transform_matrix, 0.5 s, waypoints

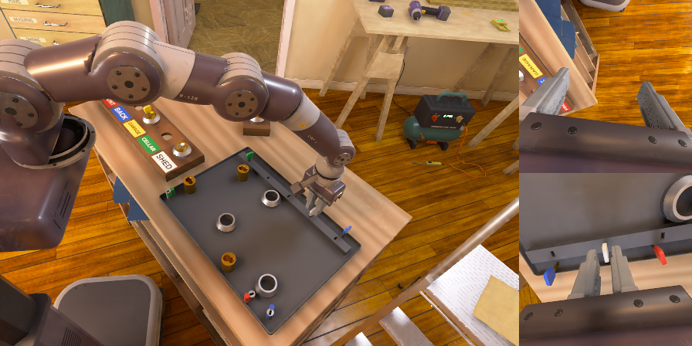R 97 -720 871, 0 0 -100, 81 58 0, 19. L 345 59 1100, 0 0 -100, 0 100 0, 94. Base. Camera -358 -466 1555, 64 -13 -76, -11 -99 7
right matrix: -0.582 0.813 0.002 0.097 0.813 0.582 0.005 -0.720 0.002 0.005 -1.000 0.871; gripper: 0.019
left matrix: -1.000 0.000 0.000 0.345 0.000 1.000 0.001 0.059 0.000 0.001 -1.000 1.100; gripper: 0.094
base: 0.000 0.000 0.000

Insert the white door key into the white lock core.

right matrix: -0.582 0.813 0.003 0.097 0.813 0.582 0.002 -0.720 0.000 0.003 -1.000 0.852
left matrix: -1.000 0.000 0.001 0.345 0.000 1.000 0.000 0.058 -0.001 0.000 -1.000 1.100
